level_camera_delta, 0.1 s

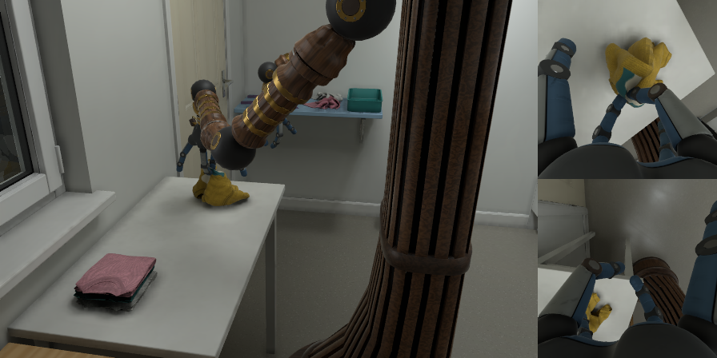R -2 591 1818, 0 100 0, 69 -1 -72, 20, tips 0 -20 179, 146 0 158, 0 20 179, -146 0 158. L -203 592 1519, 2 99 14, 19 -14 97, 0, tips 0 9 176, 116 0 177, 4 -10 175, -115 0 177. Base. Camera 1521, 0 38 92, 100 1 0

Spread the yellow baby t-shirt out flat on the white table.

R500500500500500500499t500499500m500500500r500500500 L496510481502500500500t500481487i501500500m496527480r500500500 B500500500
